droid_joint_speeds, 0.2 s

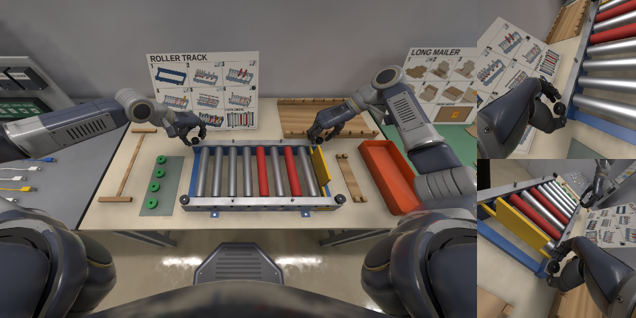R joints 52 72 -67 61 100 -100 -86, 509 -303 90, 0 0 -100, -9 100 0, 38, tips 15 20 124, 24 73 126, 6 73 125, -10 41 66, -22 39 60. L joints 56 93 -100 99 93 -43 -2, 508 160 89, 0 0 -100, -71 70 0, 38, tips 15 -21 124, 23 -73 126, 6 -74 126, -10 -40 66, -22 -39 59. Torso joints 512. Base. Head 0 56. Camera 105 0 561, 56 0 -83, 0 -100 0

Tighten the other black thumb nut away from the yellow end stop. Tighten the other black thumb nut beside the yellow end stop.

[0.00, 0.00, 0.00, -0.01, 0.00, 0.00, 0.00, 0.60, 0.000, 0.000, 0.000, 0.000, 0.000, 0.000, 0.000, 0.000, 0.000, 0.000, 0.000, 0.000, 0.000, 0.000, 0.000, 0.00, 0.00, 0.00, 0.00, 0.00, 0.00, 0.00, 0.61, 0.000, 0.000, 0.000, 0.000, 0.000, 0.000, 0.000, 0.000, 0.000, 0.000, 0.000, 0.000, 0.000, 0.000, 0.000, 0.000, 0.000, 0.000, 0.00, 0.00, 0.00]
